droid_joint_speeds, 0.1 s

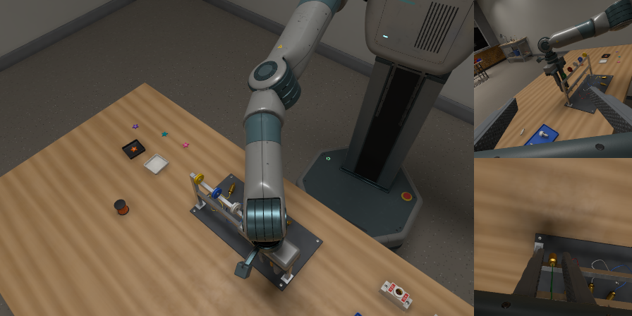R joints 76 -2 -69 35 -112 95 41, 758 -24 103, -11 1 -99, -12 -99 0, 32. L joints 0 61 16 125 -73 51 -42, 538 317 346, 58 -77 -27, -82 -55 -18, 128. Torso joints 753. Camera 1036 132 927, -47 -39 -79, -59 81 -5

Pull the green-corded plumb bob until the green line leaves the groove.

[0.00, 0.00, 0.00, 0.00, 0.00, 0.00, 0.00, 0.75, 0.00, 0.00, 0.00, 0.00, 0.00, 0.00, 0.00, 0.00, 0.000]
